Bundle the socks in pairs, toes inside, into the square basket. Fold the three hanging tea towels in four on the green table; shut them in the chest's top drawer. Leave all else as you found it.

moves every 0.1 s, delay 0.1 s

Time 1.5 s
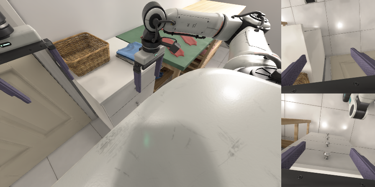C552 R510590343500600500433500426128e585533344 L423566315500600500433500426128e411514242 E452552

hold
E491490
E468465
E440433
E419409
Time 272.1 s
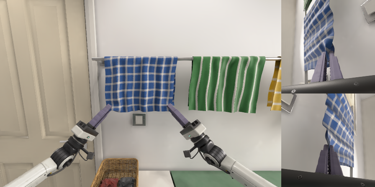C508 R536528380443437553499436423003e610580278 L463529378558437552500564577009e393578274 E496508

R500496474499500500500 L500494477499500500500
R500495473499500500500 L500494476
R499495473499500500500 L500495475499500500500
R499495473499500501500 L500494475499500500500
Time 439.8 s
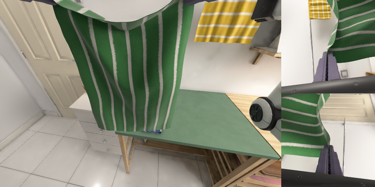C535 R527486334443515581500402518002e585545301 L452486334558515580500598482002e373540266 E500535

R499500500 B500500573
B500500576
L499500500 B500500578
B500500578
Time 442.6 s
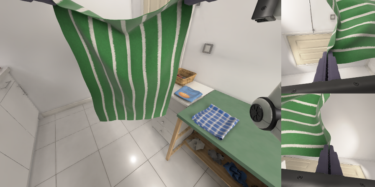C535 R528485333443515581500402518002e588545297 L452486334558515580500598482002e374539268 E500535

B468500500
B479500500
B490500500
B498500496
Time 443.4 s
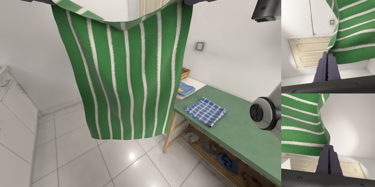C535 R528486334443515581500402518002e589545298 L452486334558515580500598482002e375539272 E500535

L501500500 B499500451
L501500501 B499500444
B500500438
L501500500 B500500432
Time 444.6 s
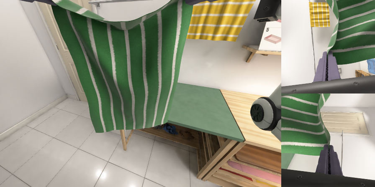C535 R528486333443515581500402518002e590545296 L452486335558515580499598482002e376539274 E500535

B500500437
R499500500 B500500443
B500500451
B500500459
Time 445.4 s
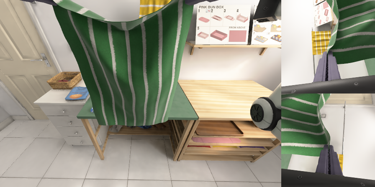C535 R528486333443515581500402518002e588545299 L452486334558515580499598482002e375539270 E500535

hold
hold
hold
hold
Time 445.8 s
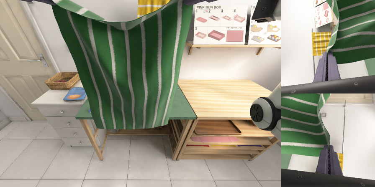C535 R528486333443515581500402518002e588545299 L452486334558515580500598482002e374539270 E500535

R503511499498500500500e511506495 L502511499498500500500
R506522499496500500500e521513490 L504522499496500500500
R509528499495500500500e530516484 L507528499495500500500
R510531498494500500500e526519484 L507531498494500500500
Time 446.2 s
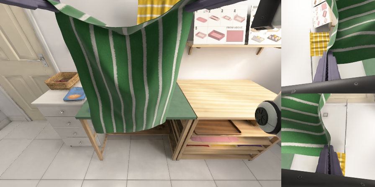C535 R529492333443518580500402521002e596549295 L453492334558518579499598478002e373542267 E500535

R510533498494500500500e516522486 L507533497494500500500
R509534498494500500500e511525487 L507534498494500500500
R510535498493500500500e510525486 L507535498493500500500
R511535498493500500500e508525485 L507536497493500500500
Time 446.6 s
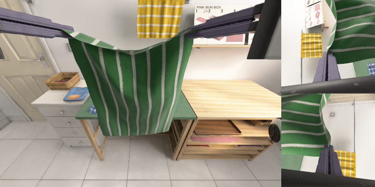C535 R534507332443525579500405530002e602560288 L457507333558525578500595470002e371547262 E500535

R511535498493500500500e507526484 L507535497493500500500
R510534498493500500500e506525483 L507534498493500500500
R510533499493500499500e506523483 L507533499494500500500
R509532499494500499500e505522482 L506531498494500501500
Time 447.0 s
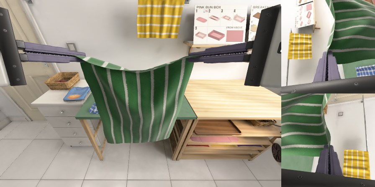C535 R539523331443532575501408540002e605572280 L460523332558533575500592460002e369551257 E500535

R508529498495500500500e504520482 L506528498494500500500
R507524498495500500500e503516485 L505525498495500500500
R505514499e501508492 L503515499
R502505500
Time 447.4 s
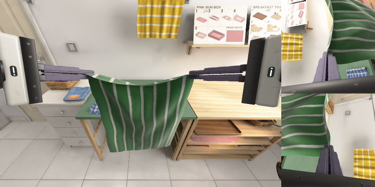C535 R542534330443538573501411547002e606579274 L462534331558538572500588453002e369553255 E500535

L500500500
hold
hold
hold
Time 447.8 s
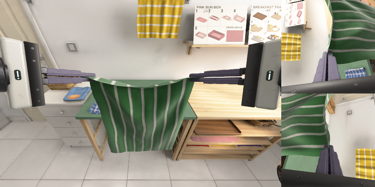C535 R542535331443538573500412547002e606579274 L462534331558538572500588453002e369552256 E500535

hold
L499500501
hold
hold
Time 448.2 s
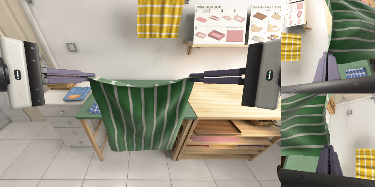C535 R542535331443538573500412547002e606579274 L462534332558538572500588453002e369553255 E500535

hold
hold
hold
hold
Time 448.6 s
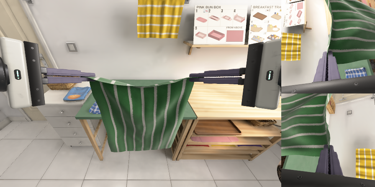C535 R542535331443538573500412547002e606579274 L462534332558538572500588453002e369553255 E500535

hold
B501500500
B507500500
B517500500
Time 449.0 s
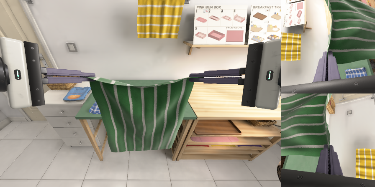C535 R542534331443538573500411546002e606579274 L462534332558538572500588453002e369553256 E500535

B529500500
L500502502 B539500500
B547500501
B554500501
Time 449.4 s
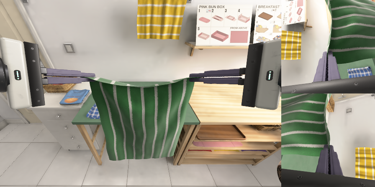C535 R542534331443538573500412547002e606579274 L462535331558538572500588453002e368553255 E500535

B559500500
B563500500
B564500500
B564500500
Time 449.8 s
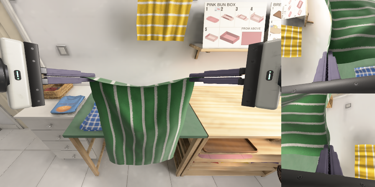C535 R542535331443538573500412547002e606579274 L462535331558538572500588453002e368552255 E500535

B562500500
B558500500
B552500500
B545500501
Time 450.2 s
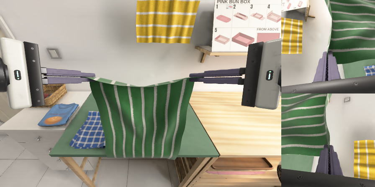C535 R542535331443538573500412547002e606579274 L462535331558539572500588453002e369552255 E500535

B537500501
L500499499 B528500500
B517500500
B507500500
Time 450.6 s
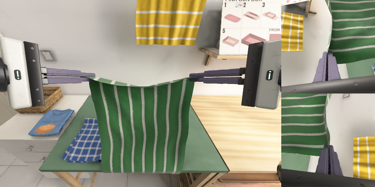C535 R542535330443538573500412547002e606579273 L462535331558539572500588453002e369552255 E500535

hold
hold
hold
hold
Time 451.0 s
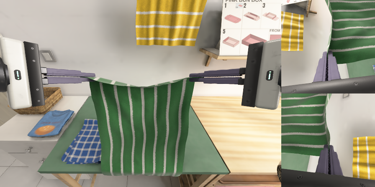C535 R542535331443538573500412547002e606579274 L462534331558538572500588453002e369553255 E500535

R500501501 L500501501
R500505508 L500505508
R501510517 L500510517
R501513522499500500500 L500513522499500500500
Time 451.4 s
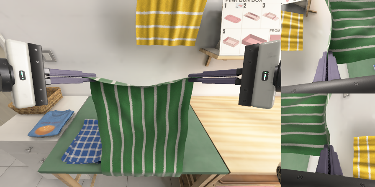C535 R542537334443538573500412547002e605581273 L462537335558538572500588453002e370554257 E500535

R501513523 L500513523
R501514523499500500500 L499513523499500500500
R501515524e492508499 L499515524
R501516526499501500500 L499517526
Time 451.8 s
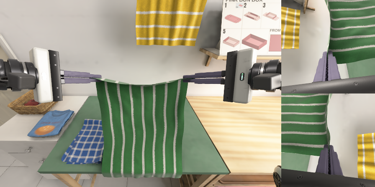C535 R543543345443539572500412548002e603584272 L462543346558540571499588452002e373559261 E500535

R501518526 L500517526499500500500
R501518526 L500517527
R501518527499500500500 L500518527
R501518528 L499519527499500500500
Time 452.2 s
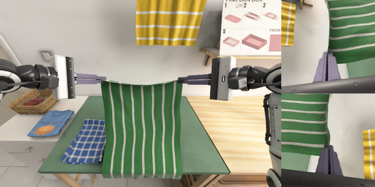C535 R543551357443541571500413550002e600586272 L462551358558541570499587451002e377564266 E500535

R500519527e490506502 L499519527
R501520526 L500520527
R501521527 L500521527
R500521526 L500521526
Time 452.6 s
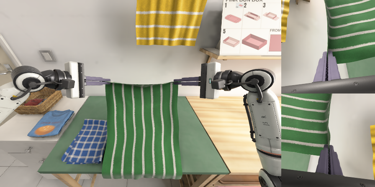C535 R543560369443541571500413550002e596588273 L462560370559541570499586450002e382568270 E500535

R500521526 L499522526
R501521526500501500500 L499521526
R501521525e489502505 L500521525
R500520525e488501506 L500520525
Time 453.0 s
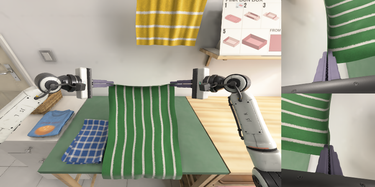C535 R544570381443541571500414550002e593589275 L462570382559541570499586450002e388571275 E500535

R500518525e490499508 L500518525
R501518524 L500517524
R500517523 L500517524
R500515523 L499516523
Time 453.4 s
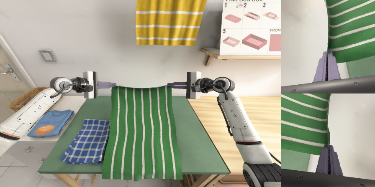C535 R544578392443541571500413550002e589588279 L463578393559541570499586450002e394573280 E500535

R501514522 L499514522
R501513521 L500513521
R500512518 L500512518
R500507510 L500507511
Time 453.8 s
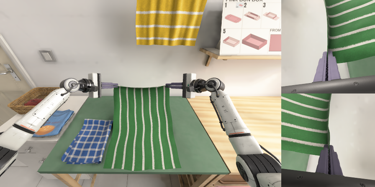C535 R544584401443541571500413550002e585584283 L463584402559541570499586450002e401573285 E500535

R500501503
hold
hold
hold
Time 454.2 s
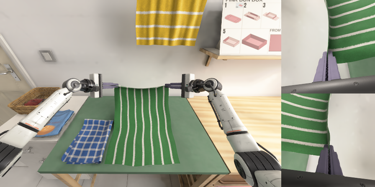C535 R544584402443541572500413550002e585584284 L463584403558541570499587450002e402573285 E500535

hold
E500505
E500520
E500536
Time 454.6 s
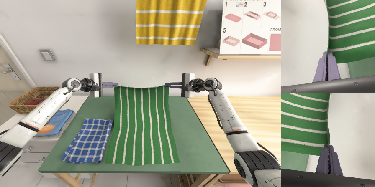C537 R544584402444541572500413550002e585584284 L463584403558541570499587450002e402573286 E500536

E500542
E500530
hold
hold
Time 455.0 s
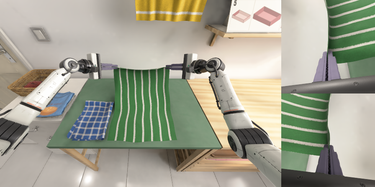C545 R544582404444541572500413550002e585581285 L463582405558541570499587450002e402570288 E500545

hold
hold
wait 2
R501502490498500500500 L500502490498500500500
R501505479497500500500e505511488 L501504479497500500500
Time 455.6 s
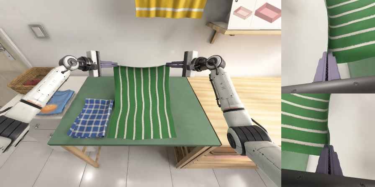C545 R544582402444542571500414551002e586582284 L463582403558542570499586449002e401571286 E500545

R501506474496500500500 L501506474497500500500
R500506474496500500500 L501506474496500500500
R501507473496500500500 L500508473495500500500
R501509472495499501500 L500509471495500500500
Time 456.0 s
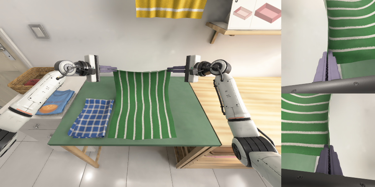C545 R544585390444546569501417556002e590588277 L463585391558546567499583444002e393572280 E500545

R500509470495499501500e507511482 L501509470496500499500
R500510469496500500500e506513480 L501510470496501499500
R500512469496500500500 L500511469496501500500
R500512469496499500500 L500512468496500500500
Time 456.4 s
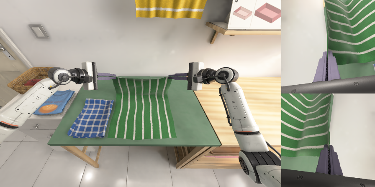C545 R545589377444550566501421561002e593593268 L463589378558550564500579439002e387573271 E500545

R499514468496499500500 L500514468496500500500
R499516469496500500500 L500515469496501500500
R499518470496500500500e504510475 L501517470496501500500
R500520471496499500500e503509475 L501520471495500500500
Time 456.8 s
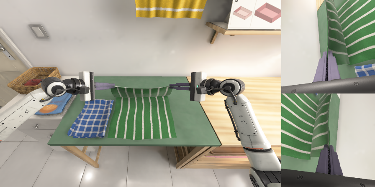C545 R544596363444554563501424565002e596597257 L463596364558553561500576435002e381574262 E500545

R500522472495499500500e504507475 L500523471495500500500
R500523472495500500500e504506475 L500524472495501500500
R499525473495500500500e503506474 L500524473495501500500
R500526474495500500500e502505475 L500525474495500500500
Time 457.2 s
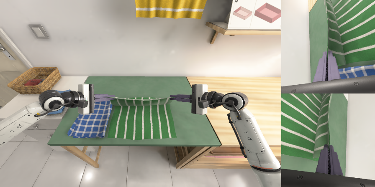C545 R544607350444558559501429571002e598601245 L463607351558558557499571429002e377573254 E500545

R500525475495500500500e502504476 L500525475495500500500
R500524476495499500500e501503476 L500524475495500500500
R500524477496499500500 L500524476496500500500
R499524477496500500500 L500525478496501500500
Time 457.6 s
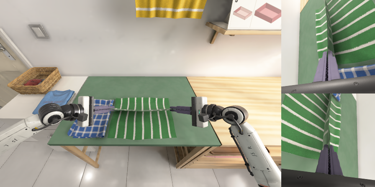C545 R544618339443561555501434575002e598602234 L462618340558561553500566425002e374573247 E500545

R500524478496500500500 L500524478496501500500
R501522479496500500500 L500522479496500500500
R500520479495500500500 L500520479496500500500
R500518480496500500500 L500518479496500500500
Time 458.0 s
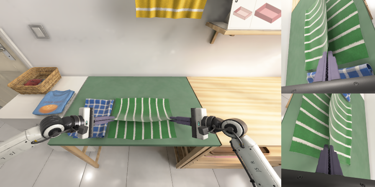C545 R544628329443565551501439579002e598602224 L462628331558564549499561421002e373573242 E500545

R500517480496500500500 L500517480496500501500
R500515482496500500500e498500485 L500515482497500501500
R500509489 L500509489498500500500
hold
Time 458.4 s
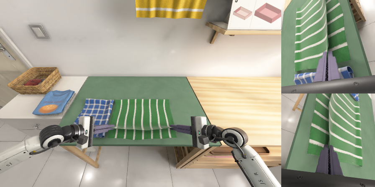C545 R544634322443567548502443582002e598602218 L462634323558567547499558418002e372572239 E500545

hold
hold
R500500501500500500507 L500499501500500500507
R500499501500500500514 L500499501500500500514
R500499502 L500499502
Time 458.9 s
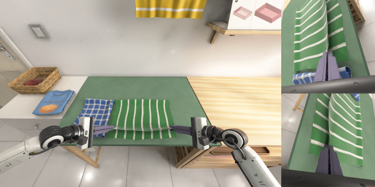C545 R544634323443567548502443582002e598602218 L462633323558567546499557418006e372572239 E500545

R500499502 L500499502
hold
R500500499 L500500499
R503500496 L497500496
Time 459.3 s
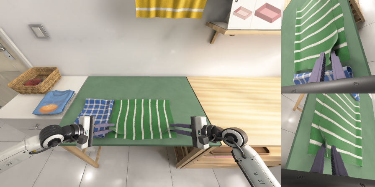C545 R544633323443567548501443582016e598602218 L462633324558567546499557418016e372572239 E500545

R506499493 L494499493
R507499491 L494499491
R507499491 L493499491
R507499491 L493499491
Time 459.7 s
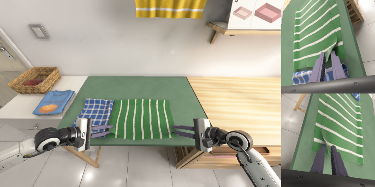C545 R547633319443567548501443582016e600600214 L459633320558567546499557418016e370568237 E500545

R507500491 L493499491
R506499491 L493500492
R507497492500500500508 L493498492500500500508
R509491493 L491490493
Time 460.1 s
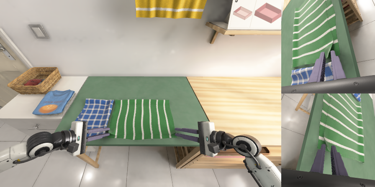C545 R550632315443567548501443582016e602597210 L456632317558567547499558418016e367562235 E500545

R511482494500500500516 L489482493500500500516
R511478494e508493497 L489478494
R510480495e507495498 L490480495
R505488497e505496499 L494488497
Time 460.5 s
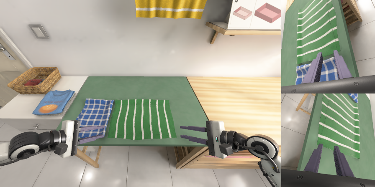C545 R555623313443567548502443582032e605594208 L451624314558567547499558418032e363548235 E500545

Re502498500
R500500500
hold
hold
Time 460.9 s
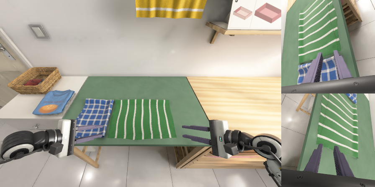C545 R555623312443567548501443582032e606594208 L451623314558567547499558418032e363546235 E500545

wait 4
L500500499
hold
hold
hold
R498497509498504500500 L509498502497497500500
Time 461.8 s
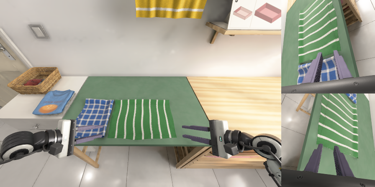C545 R555623312443567548502443582032e606594208 L451623313558567547499558418032e363546235 E500545

R496494518496509500503 L518496505495493500503
R495493522494511501500 L521496506495491501500
R494493522494511501500 L521496505494490501500
R494493523494512501500 L522495505494490501500
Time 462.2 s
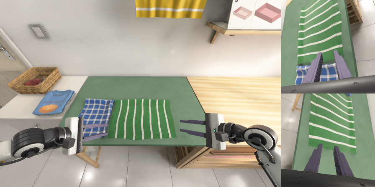C545 R553620321450570550515449585033e605597219 L460621315551571548509551414035e368563236 E500545

R494494523494513501503e487511532 L523495505494490501500
R493494523493513501500e484511533 L523496504493490501500
R493494523493514501500 L523497502493489501503
R493495523493514501500 L524497502493489501500
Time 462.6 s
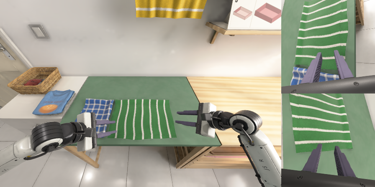C545 R550617332459575552533459585036e599602234 L470619317543577548523542412038e380582244 E500545

R493495522493514501503 L524497502493489501500
R493495520493515501500 L523497502492488501500
R493496518493515501500 L523498501492488501503
R493497515493515501500e485499529 L523499500492488501500
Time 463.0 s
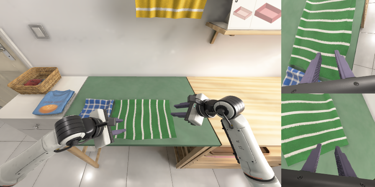C545 R547615341470580551553469579039e591603249 L481618318533583545538532413041e398595256 E500545

R493498512492516501503e492495528 L522499500492488501500e538511527
R493499509492516501500e495492526 L521499500492488501500e533502529
R493499507492516501500e496491523 L520499499492487501500e529497529
R493500504492516501500e495491522 L520500498492487501500e528495527
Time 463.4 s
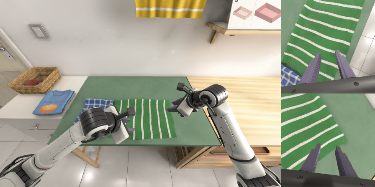C545 R544615345481586547571479567042e588600260 L490617318523588540554522419041e414597269 E500545

R493501503492516502500e494492521 L520501496492488501500e527494524
R493501502492515502500e494492520 L519502494492488501500e526494521
R493502502492515501500e494491519 L518502492492488501500e525494518
R493503502492516501500e493490518 L518502489492488501500e524493515
